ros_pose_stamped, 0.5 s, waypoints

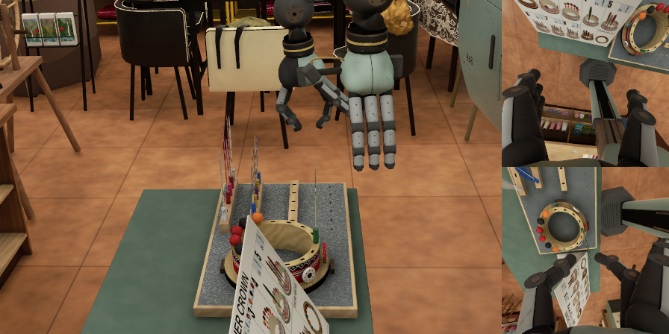R 438 -103 1153, -10 1 -99, -99 11 11, 28, tips 0 -23 145, 23 99 132, 0 22 146, -23 99 132. L 387 216 1258, 0 0 -100, 0 -100 0, 126, tips 0 76 145, 23 -74 147, 0 -74 147, -23 -74 147. Base. Camera 589 1218 1727, -2 -89 -45, -100 5 -5
right_pose: {position: {x: 0.4384, y: -0.1034, z: 1.1532}, orientation: {x: 0.664, y: -0.746, z: -0.040, w: 0.034}}
right_gripper: {position: 0.0276}
right_thumb: {thumb_x: 0.0000, thumb_y: -0.0234, thumb_z: 0.1449}
right_index: {index_x: 0.0230, index_y: 0.0993, index_z: 0.1321}
right_middle: {middle_x: 0.0000, middle_y: 0.0219, middle_z: 0.1465}
right_ring: {ring_x: -0.0230, ring_y: 0.0990, ring_z: 0.1324}
left_pose: {position: {x: 0.3866, y: 0.2158, z: 1.2579}, orientation: {x: 1.000, y: 0.001, z: -0.001, w: 0.001}}
left_gripper: {position: 0.1261}
left_thumb: {thumb_x: 0.0000, thumb_y: 0.0757, thumb_z: 0.1449}
left_index: {index_x: 0.0230, index_y: -0.0740, index_z: 0.1466}
left_middle: {middle_x: 0.0000, middle_y: -0.0740, middle_z: 0.1466}
left_ring: {ring_x: -0.0230, ring_y: -0.0740, ring_z: 0.1466}
base: {forward: 0.0000, left: 0.0000, turn_left: 0.000}

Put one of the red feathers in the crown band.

right_pose: {position: {x: 0.5425, y: -0.2762, z: 1.1314}, orientation: {x: 0.662, y: -0.748, z: -0.030, w: 0.025}}
right_gripper: {position: 0.0279}
right_thumb: {thumb_x: 0.0000, thumb_y: -0.0235, thumb_z: 0.1447}
right_index: {index_x: 0.0230, index_y: 0.1034, index_z: 0.1281}
right_middle: {middle_x: 0.0000, middle_y: 0.0214, middle_z: 0.1464}
right_ring: {ring_x: -0.0230, ring_y: 0.1027, ring_z: 0.1293}
left_pose: {position: {x: 0.3869, y: 0.2142, z: 1.2581}, orientation: {x: 1.000, y: 0.001, z: -0.001, w: 0.000}}
base: {forward: 0.0000, left: -0.0001, turn_left: 0.000}
